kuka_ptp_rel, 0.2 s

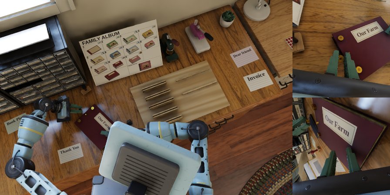R joints 115 11 -101 106 45 -36 -46, 453 170 50, 24 75 -61, -18 -59 -79, 24. L joints 104 58 -73 77 -58 72 -74, 589 311 63, 8 -70 -71, -99 -11 0, 14. Torso joints 304. Base. Camera 177 -44 1435, 32 -1 -95, -3 -100 0

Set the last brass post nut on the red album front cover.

R: PTP_REL {A1 -0.06, A2 -0.02, A3 -0.04, A4 -0.07, A5 -0.01, A6 0.06, A7 -0.03}
R: GRIP(25.7)
L: PTP_REL {A1 -0.12, A2 1.20, A3 -1.67, A4 4.29, A5 0.45, A6 -3.14, A7 1.70}
L: GRIP(0.0)
